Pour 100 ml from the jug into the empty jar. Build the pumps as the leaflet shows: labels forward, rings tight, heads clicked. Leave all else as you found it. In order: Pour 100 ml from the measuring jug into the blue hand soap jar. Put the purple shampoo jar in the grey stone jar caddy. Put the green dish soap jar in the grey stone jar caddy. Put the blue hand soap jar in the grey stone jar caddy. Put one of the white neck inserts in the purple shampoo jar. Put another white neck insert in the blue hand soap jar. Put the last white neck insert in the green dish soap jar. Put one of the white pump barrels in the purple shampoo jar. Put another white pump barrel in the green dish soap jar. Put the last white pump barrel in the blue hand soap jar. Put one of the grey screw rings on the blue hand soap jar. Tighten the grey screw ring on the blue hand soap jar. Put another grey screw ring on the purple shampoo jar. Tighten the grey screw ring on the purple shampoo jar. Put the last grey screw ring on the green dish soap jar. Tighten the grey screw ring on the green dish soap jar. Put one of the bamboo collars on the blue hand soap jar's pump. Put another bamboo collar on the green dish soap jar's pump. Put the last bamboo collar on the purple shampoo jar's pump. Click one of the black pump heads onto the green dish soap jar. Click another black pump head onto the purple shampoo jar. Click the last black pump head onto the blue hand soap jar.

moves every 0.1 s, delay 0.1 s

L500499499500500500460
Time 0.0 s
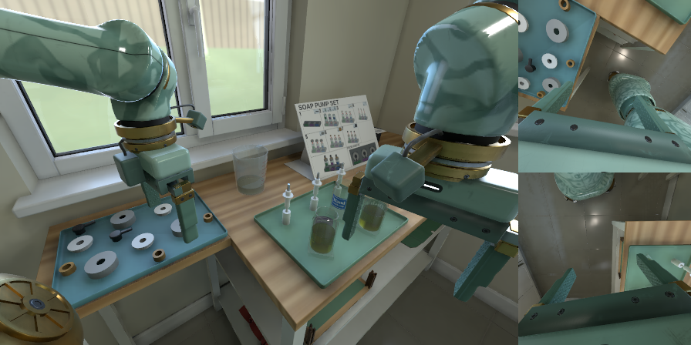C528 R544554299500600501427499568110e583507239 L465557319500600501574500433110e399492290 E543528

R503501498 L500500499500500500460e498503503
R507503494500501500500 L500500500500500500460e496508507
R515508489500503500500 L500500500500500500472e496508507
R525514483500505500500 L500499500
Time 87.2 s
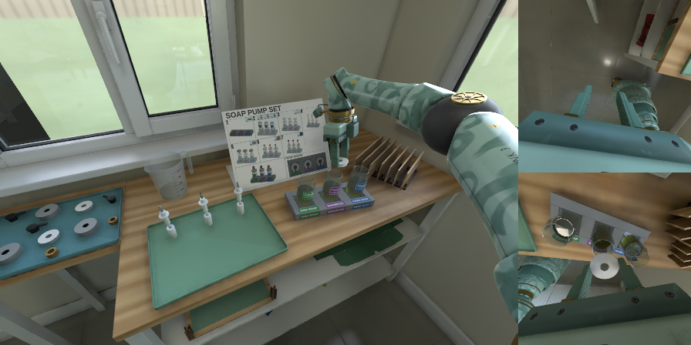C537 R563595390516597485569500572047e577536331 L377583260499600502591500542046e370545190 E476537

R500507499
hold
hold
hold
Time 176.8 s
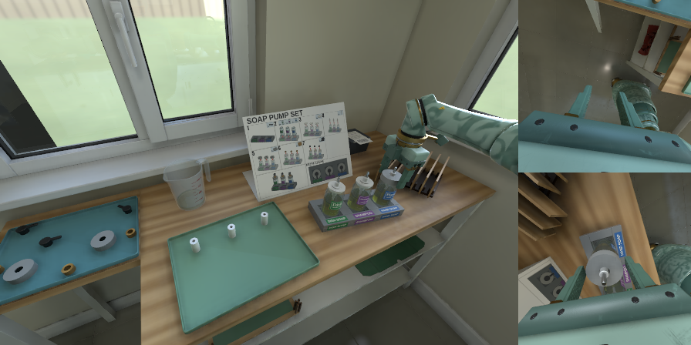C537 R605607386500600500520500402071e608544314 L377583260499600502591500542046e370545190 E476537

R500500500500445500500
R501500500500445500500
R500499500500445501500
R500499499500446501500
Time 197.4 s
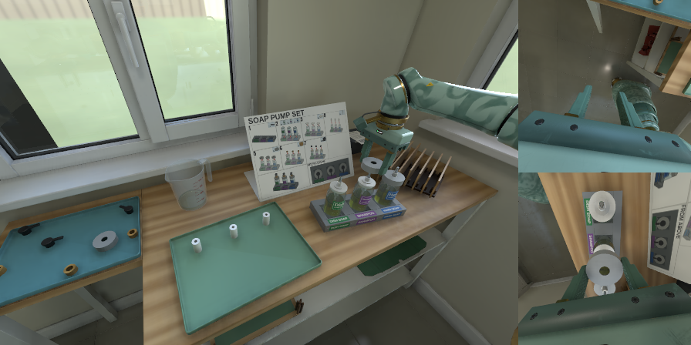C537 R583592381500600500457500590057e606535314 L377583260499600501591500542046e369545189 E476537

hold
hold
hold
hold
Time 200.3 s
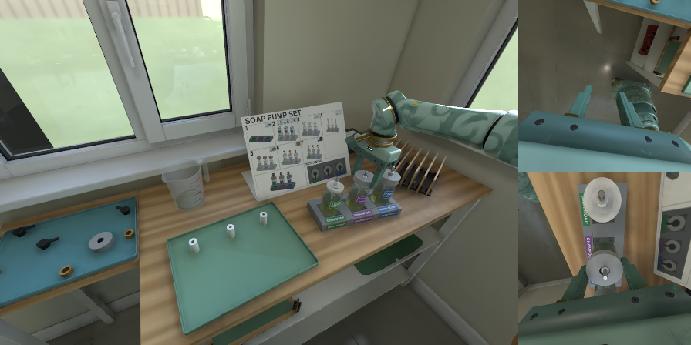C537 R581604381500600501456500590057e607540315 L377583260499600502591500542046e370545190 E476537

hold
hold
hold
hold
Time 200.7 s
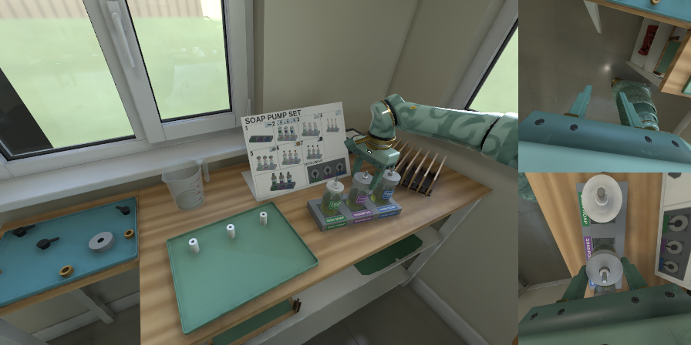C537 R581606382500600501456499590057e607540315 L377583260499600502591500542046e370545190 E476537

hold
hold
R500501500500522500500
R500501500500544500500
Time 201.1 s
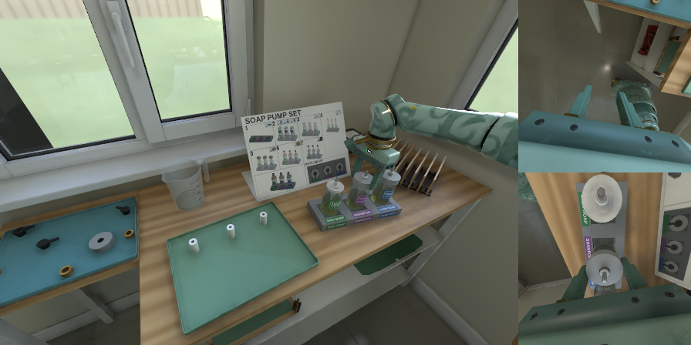C537 R581606381500600501456499590057e607540315 L377583260499600502591500542046e370545190 E476537

R500501500500553500500
R500501500500554500500
R500501500500555500500
R500501500500555500500
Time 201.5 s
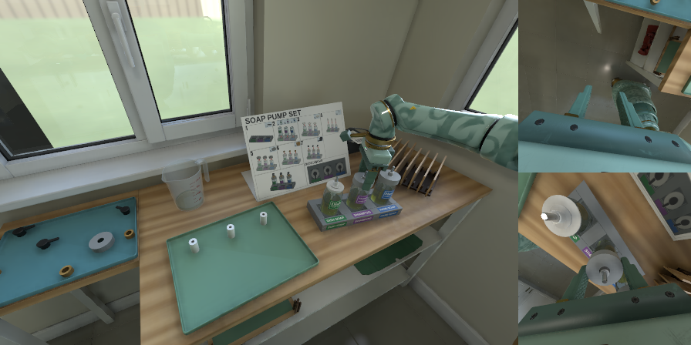C537 R581606381500600500525500597057e607541315 L377583261499600502591500542046e370545190 E476537

R500502500500555500500
R500502500500554500500
R500502500500554499500e498499502
R500502500500555499500
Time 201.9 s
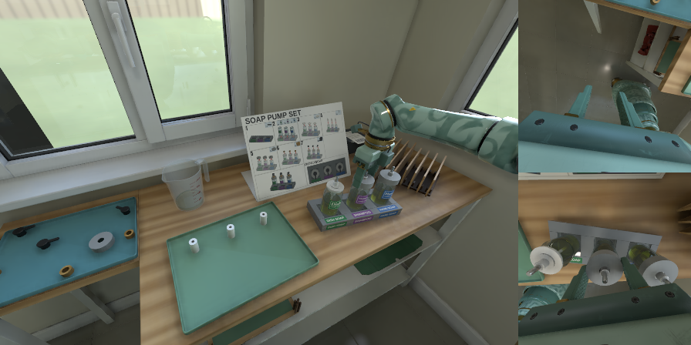C537 R581606382500600500587499549057e607543315 L377583261499600502591500542046e370545190 E476537

R500502500500554500500
R501502500500555500500
R501502500499555500500
R500502500499554500500
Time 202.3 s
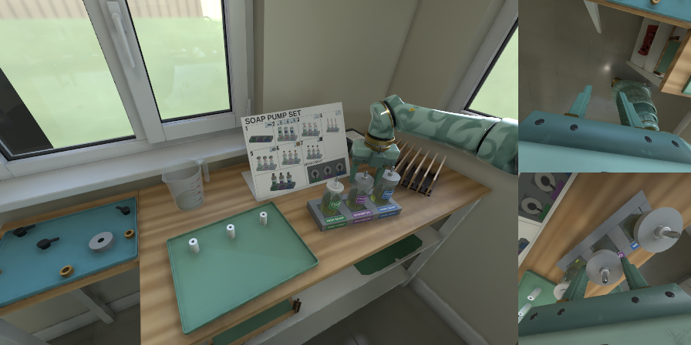C537 R581606382500600500596500471057e607543315 L377584261499600502591500542046e370545190 E476537

R500502500500554500500
R500502500500555500500
R500502500499554500500
R500502500499554500500
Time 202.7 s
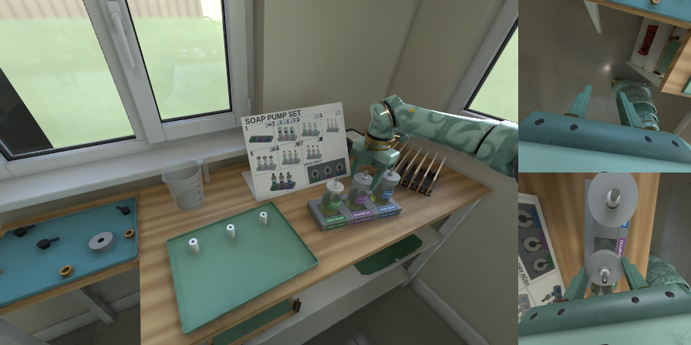C537 R581606382500600500546500411057e607544315 L377583261499600502591500542046e370545190 E476537

R500502500499554500500
R500502499499555500500e500501500
R500502499500555501500
R500502500499555501500
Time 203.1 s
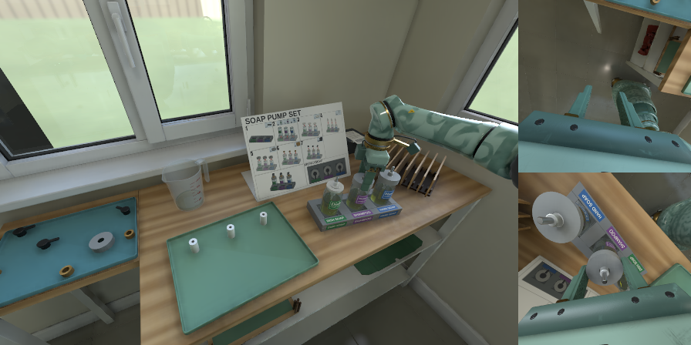C537 R581606382500600500469500405057e607545315 L377583261499600502591500542046e370545190 E476537

R500502500499554501500
R500502499500550501500
R500502499500532501500
R500502500499513501500
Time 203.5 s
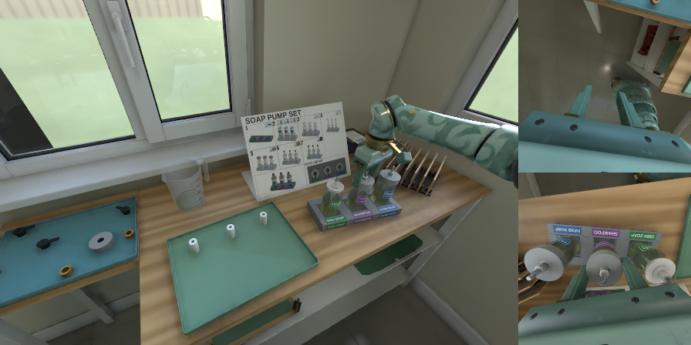C537 R581606381500600501411500454057e608546315 L377583260499600502591500542046e370545190 E476537

hold
hold
hold
hold
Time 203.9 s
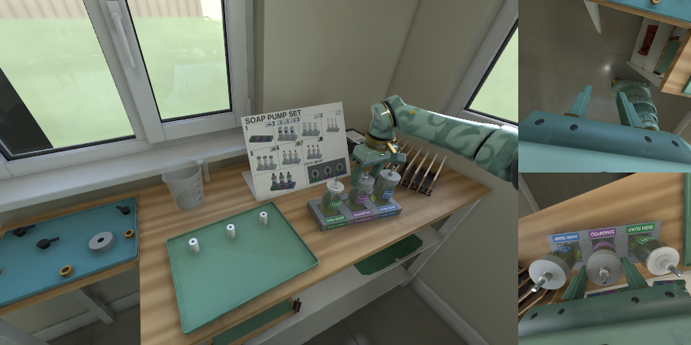C537 R581606382500600500407500464057e608547315 L377583260499600502591500542046e370545190 E476537

hold
R500500500500500500500
hold
hold
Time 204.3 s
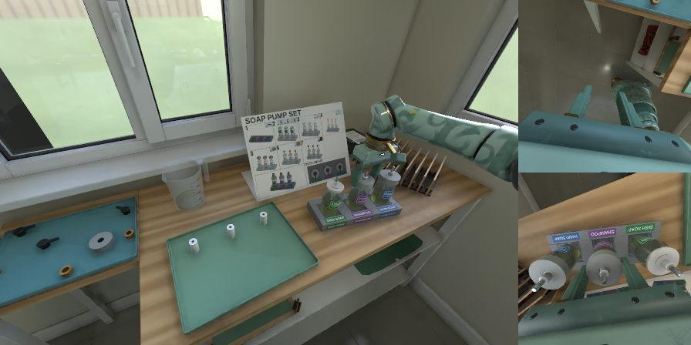C537 R581606382500600500407500464057e608547315 L377583260499600502591500542046e370545190 E476537

hold
R500500500500500500513
hold
hold
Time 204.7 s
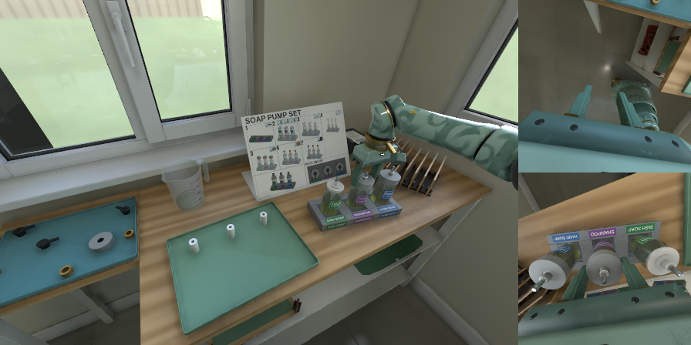C537 R581606381500600500407500464069e607547315 L377583260499600502591500542046e370545190 E476537

hold
R500500499500496501500
R500501499500479501500
R500501499500460500500
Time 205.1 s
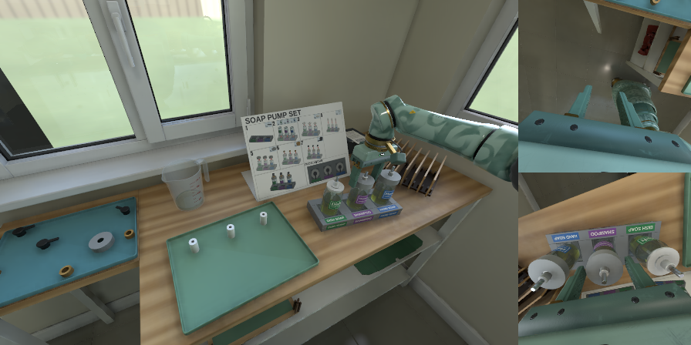C537 R581607381500600500407500462070e608547315 L377583260499600502591500542046e370545190 E476537

R500500500500450500500
R500500500500448500500
R500500500500448500500
R500499499500448500500
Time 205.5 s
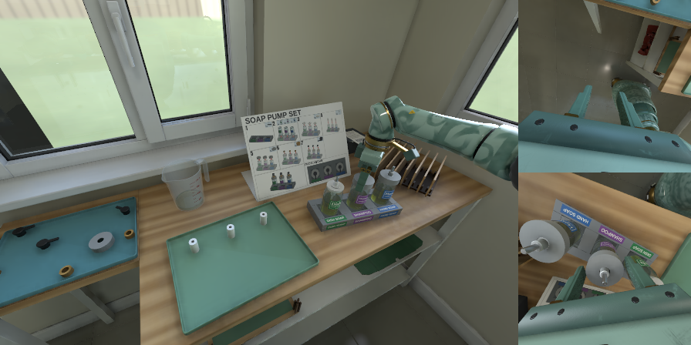C537 R581607381500600499451499413070e607546315 L377583260499600502591500542046e370545190 E476537

R501499499500448500500
R501499500500448501500
R501500500500448501500
R500500500501448500500
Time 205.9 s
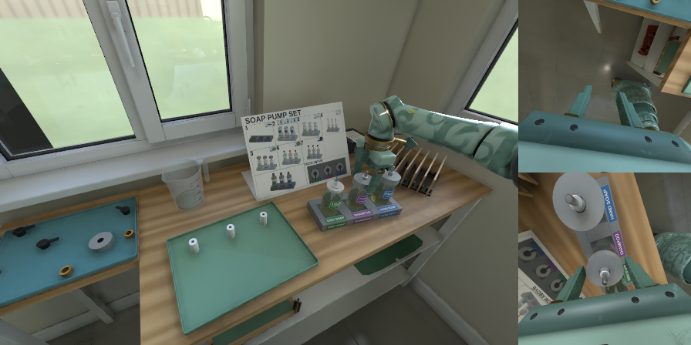C537 R581607381500600499516499401070e607545315 L377583260499600502591500542046e370545190 E476537

R500499499501449500500
R501499499500448500500
R500499500500449500500
R500500500500448500500e499494501
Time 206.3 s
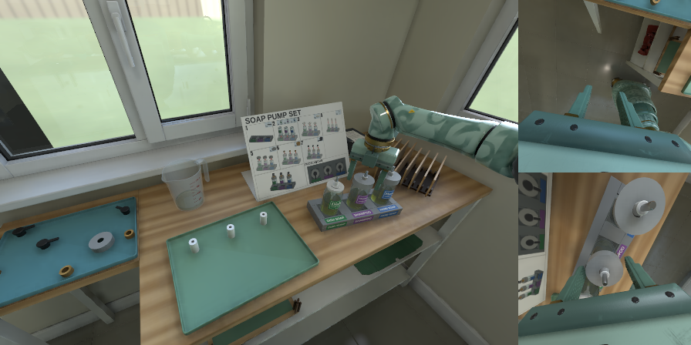C537 R581607381501600499580499440070e607545315 L377583260499600502591500542046e370545190 E476537

R500500500500448500500
R500499500500449500500
R500500499500449501500
R501500500500448501500
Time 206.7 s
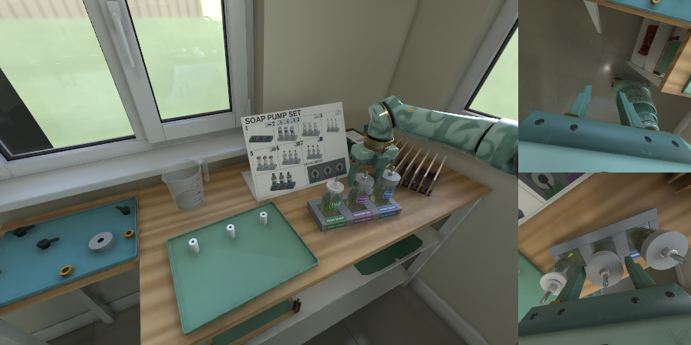C537 R581607382501600500599499514070e607543316 L377583261499600502591500542046e370545190 E476537

R501499500500448500500
R500499500500448500500
R500499499500448500500
R500500499500449501500
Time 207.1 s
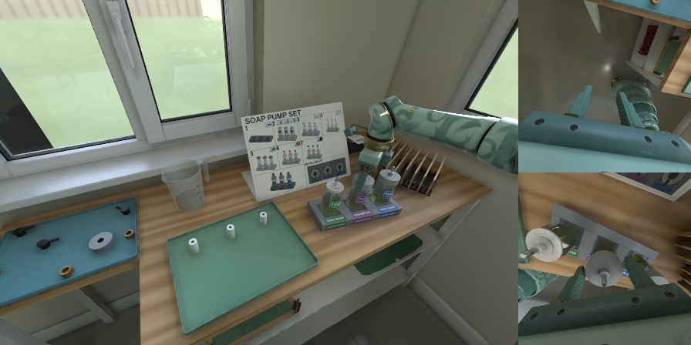C537 R581607382501600500553499585070e607542315 L377583261499600502591500542046e370545190 E476537

R500500500500448501500
R500499500500448500500
R500499500500448500500
R500499500500449500500
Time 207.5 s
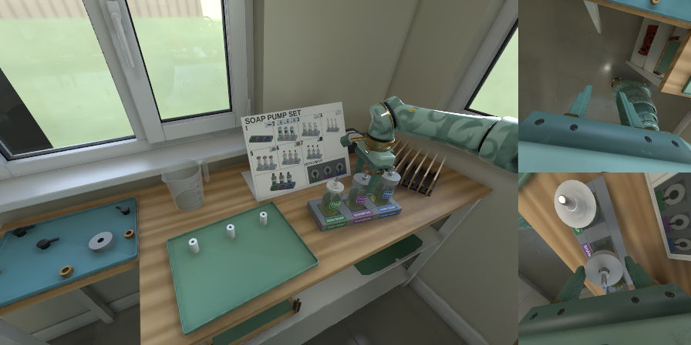C537 R581607381500600501480499598070e607542315 L377583261499600502591500542046e370545190 E476537

R500500500500448500500
R500500499500452501500
R500499499500470501500
R500499499500489500500
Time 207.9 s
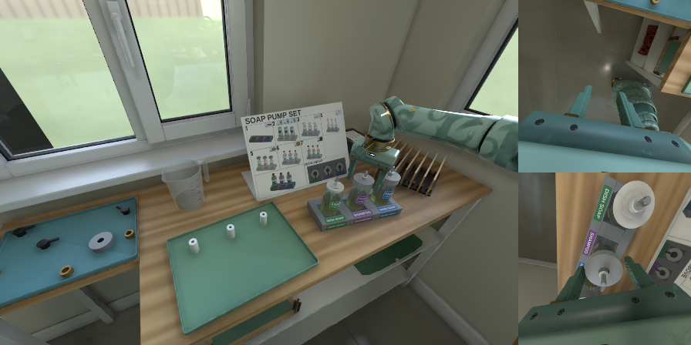C537 R581607381499600501418499558070e607541315 L377583260499600502591500542046e370545190 E476537

R500499500
hold
hold
hold
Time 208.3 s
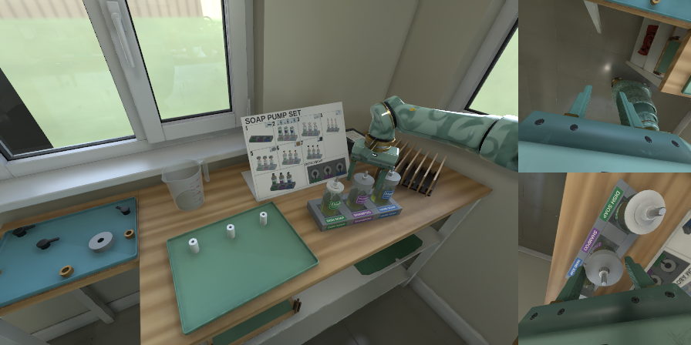C537 R581607382499600500413499549070e607541315 L377583261499600502591500542046e370545190 E476537

R500500499500500500460
R500500499500500500460
R501500500500500500460
R500500500500500500490
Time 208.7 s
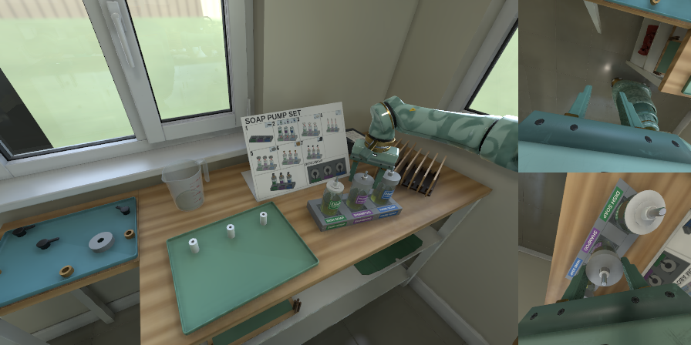C537 R581607381499600500413499550058e607541315 L377583261499600502591500542046e370545190 E476537

R500500500500500500490
R500500500500500500490
hold
hold
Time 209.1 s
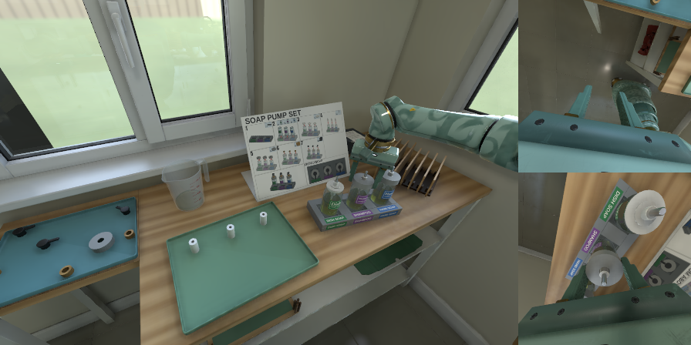C537 R581607382499600500413499550058e607541315 L377583261499600502591500542046e370545190 E476537

hold
hold
hold
hold
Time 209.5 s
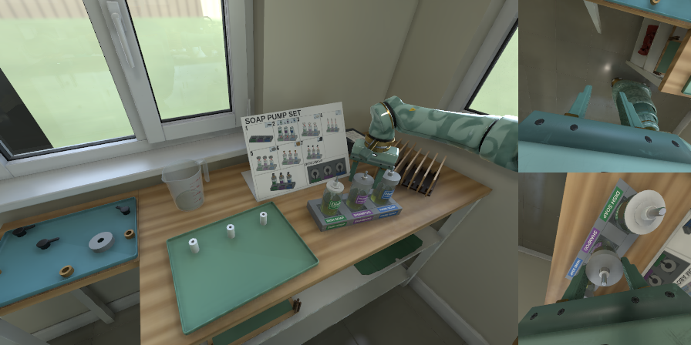C537 R581607382499600500413499550058e607541315 L377583261499600502591500542046e370545190 E476537

hold
R500500500500521500500e500498500
R500500500500543500500
R500500500500551500500
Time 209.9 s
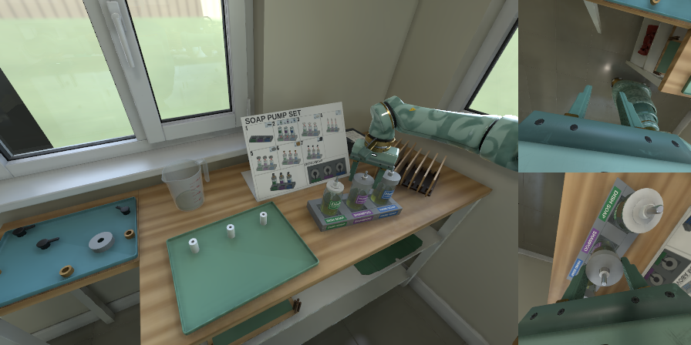C537 R581607381499600500420499559058e607541315 L377583260499600502591500542046e370545190 E476537

R500500500500552500500
R500500500501552499500
R500500500501552499500
R501500500500552500500
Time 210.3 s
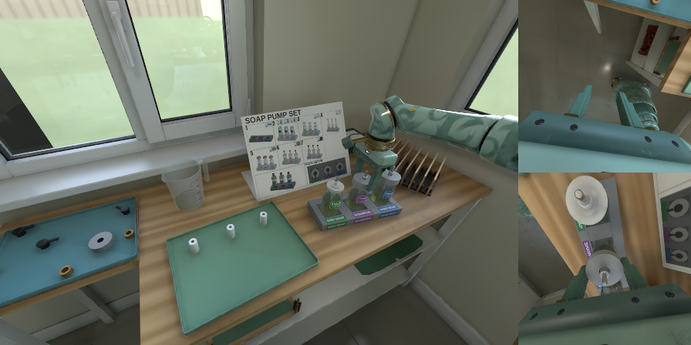C537 R581607381500600500474500597058e607541315 L377583260499600502591500542046e370545190 E476537

R501500500500552500500
R500500500500552499500
R500500500500552499500e499499500
R500500500501552500500
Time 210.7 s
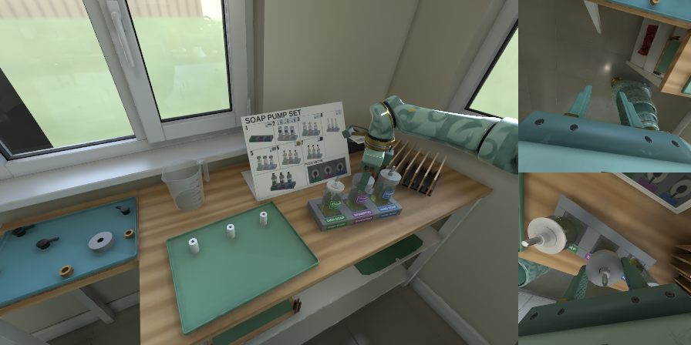C537 R581607381500600500549500587058e607543315 L377583260499600502591500542046e370545190 E476537

R500500500500552500500
R500500500500552500500
R500500500500552499500
R500500500500553500500
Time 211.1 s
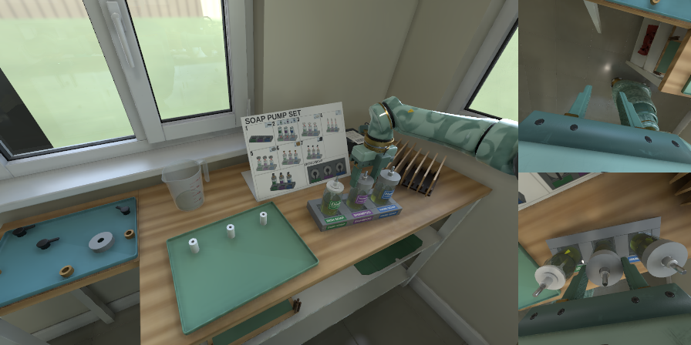C537 R581607381501600500596499529058e607543315 L377583261499600502591500542046e370545190 E476537

R501500500500552500500
R500500500500552500500
R500500500500552500500
R500500499500552500500
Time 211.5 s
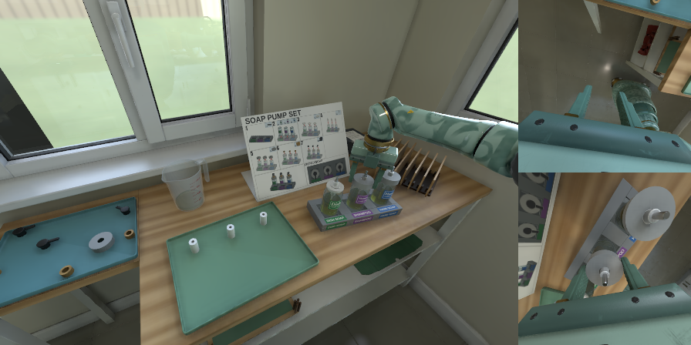C537 R581607381500600499584499445058e607545316 L377583261499600502591500542046e370545190 E476537

R500500499500552500500e501500499
R500500500500552500500
R500500500500550500500
R500500500500539500500
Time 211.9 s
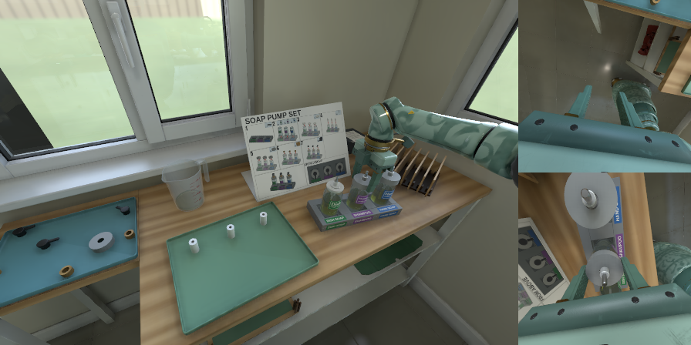C537 R581608381500600499522499402058e607545315 L377583261499600502591500542046e370545190 E476537

R500500500500527500500
R500500500500521500500
R500500500500519500500
R500500500500519500500
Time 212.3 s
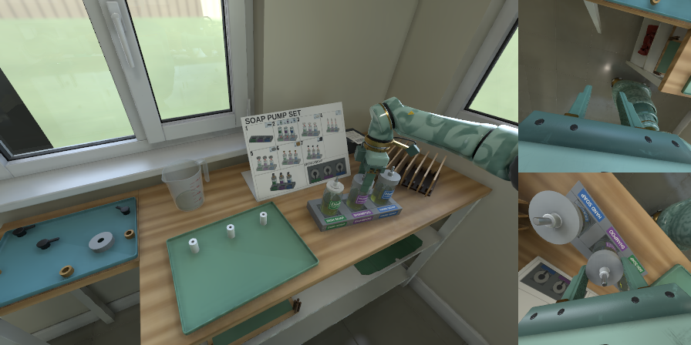C537 R581608381500600499476499403058e607546315 L377583261499600502591500542046e370545190 E476537

R500500500500519500500
R500500500500519500500
R500500500500519501500
R500500500500520501500
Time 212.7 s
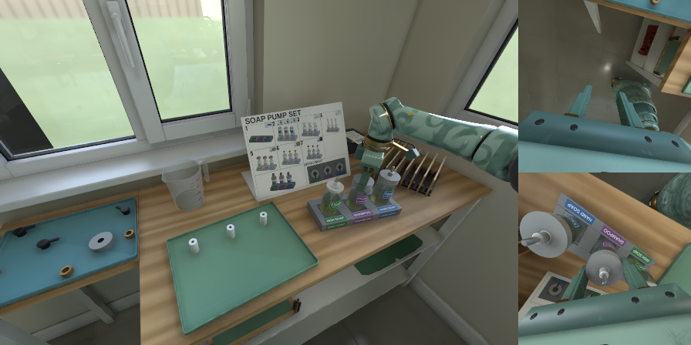C537 R581608381500600499453500412058e607547315 L377583261499600502591500542046e370545190 E476537

R500500500500520501500
R500500500500500500500
hold
hold
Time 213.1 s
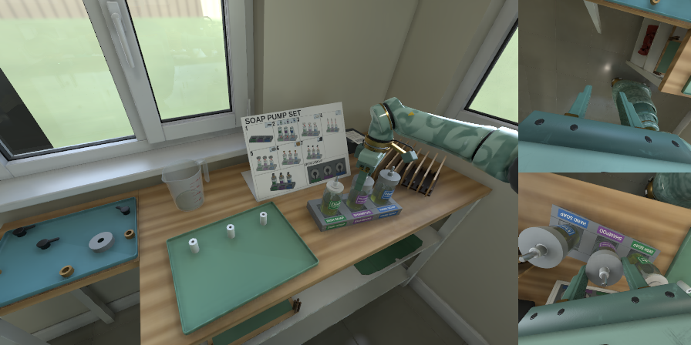C537 R581608381500600500438500422058e607547315 L377583261499600502591500542046e370545190 E476537

hold
hold
hold
hold
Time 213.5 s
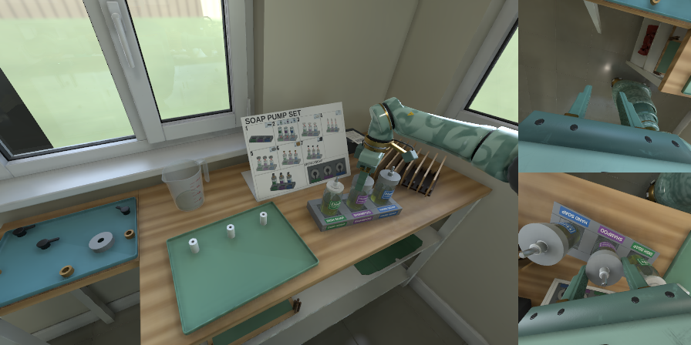C537 R581608382500600500439500421058e607547315 L377583261499600502591500542046e370545190 E476537

hold
R500500500500499500516
hold
hold
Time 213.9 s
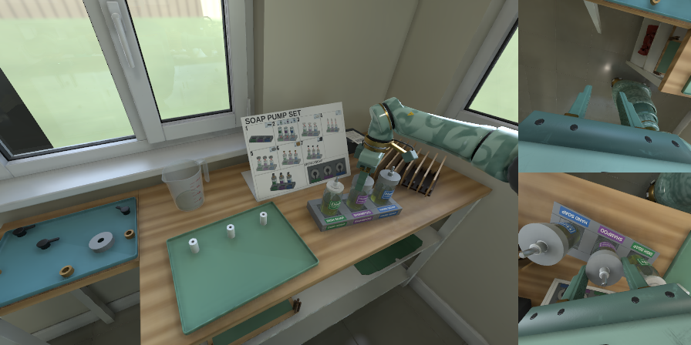C537 R581608382500600500439500420063e607547315 L377583261499600502591500542046e370545190 E476537

hold
hold
hold
hold
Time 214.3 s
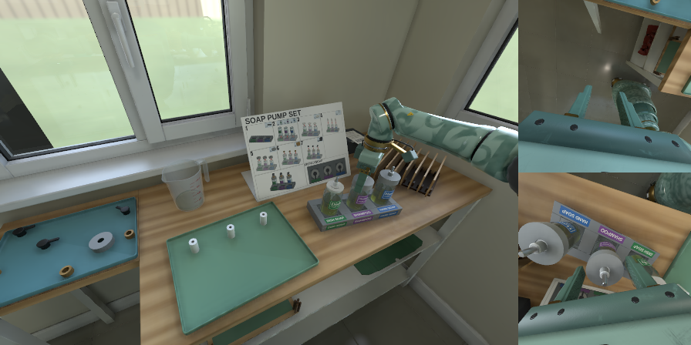C537 R581608382500600500440500420074e607547315 L377583261499600502591500542046e370545190 E476537

hold
hold
hold
hold
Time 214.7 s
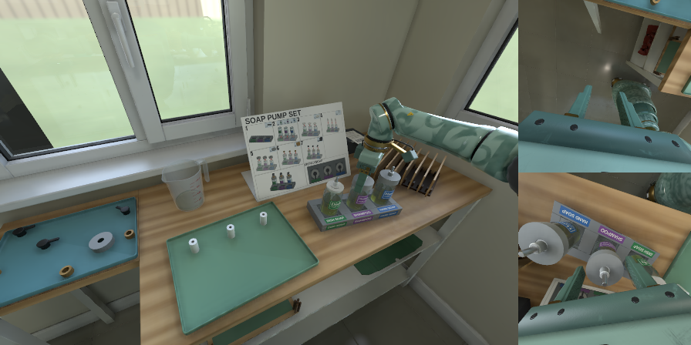C537 R581608382500600500440500420074e607547315 L377583261499600502591500542046e370545190 E476537

R500493499
R500487499
R498482499500494500500
R495479499500487500500
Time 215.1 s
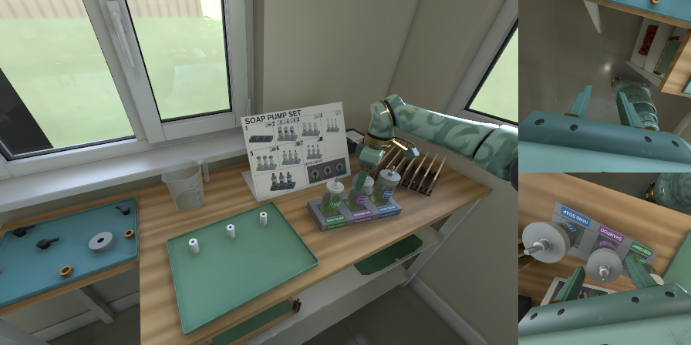C537 R581606381500600500440500420074e607546315 L377583261499600502591500542046e370545190 E476537

R489476498500479500500
R481476496500472500500
R470484493500465500500
R461494491500461500500
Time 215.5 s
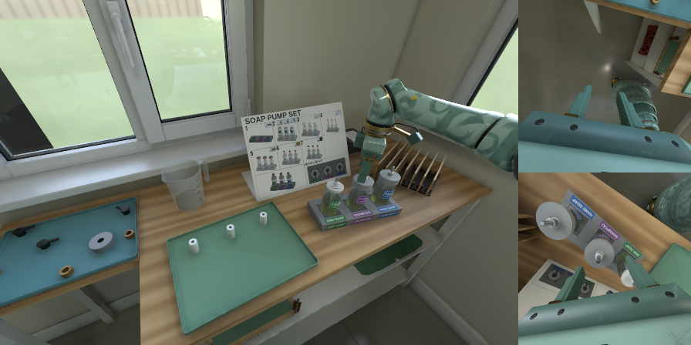C537 R576596381500600500466500406074e606543316 L377583261499600502591500542046e370545190 E476537

R454504490500456500500
R450510490500452500500
R448513489500451500500
R449514489500451501500
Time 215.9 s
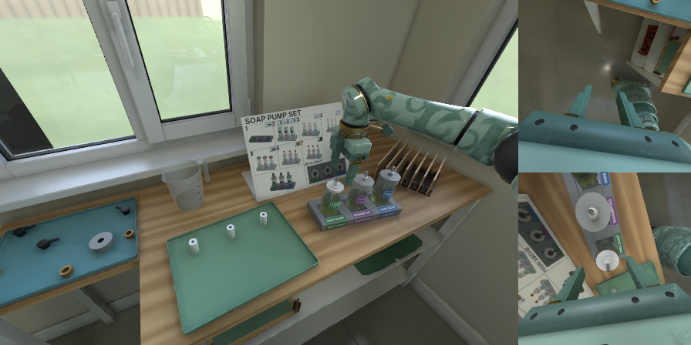C537 R557596377501600500529500404074e601543320 L377583261499600502591500542046e370545190 E476537

R453519490500452501500
R459524491500455501500
R470528493500460501500
R480530495500466501500
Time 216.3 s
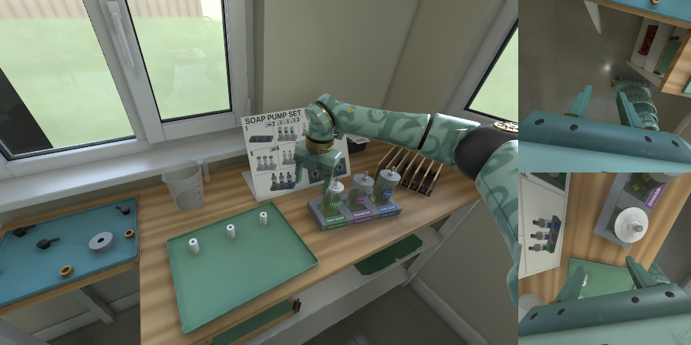C537 R537605373501600500585500447074e591545326 L377583261499600502591500542046e370545190 E476537

R489528498500475500500e491507503
R495524499500483500500
R498518499500491501500
R500514499
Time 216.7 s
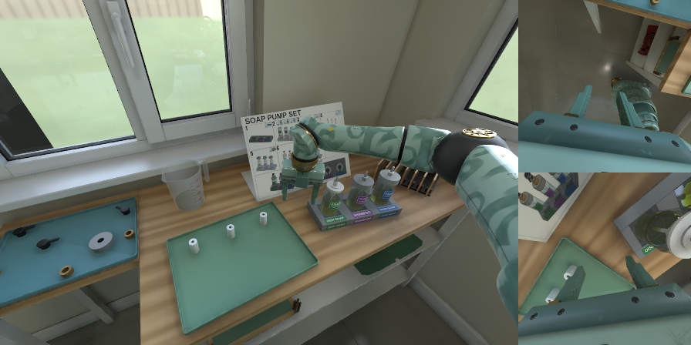C537 R531617371501600500599499484074e586549328 L377583261499600502591500542046e370545190 E476537

R501507500501500500500
R500502500
hold
hold
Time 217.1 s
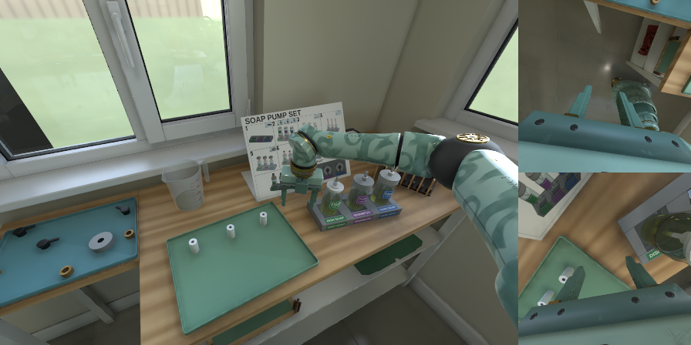C537 R530621371500600500599500487074e585551328 L377583261499600502591500542046e370545190 E476537

hold
hold
hold
B501502503
